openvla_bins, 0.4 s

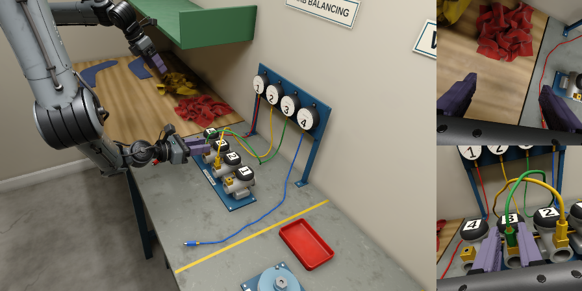R -47 -1 901, 87 -12 49, 47 56 -69, 27. L -236 -303 1061, 40 63 66, 58 38 -72, 94. Base. Camera 1506, 4 -78 -63

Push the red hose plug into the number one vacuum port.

107 128 124 105 102 144 93 128 128 128 128 128 128 255 128 128 128
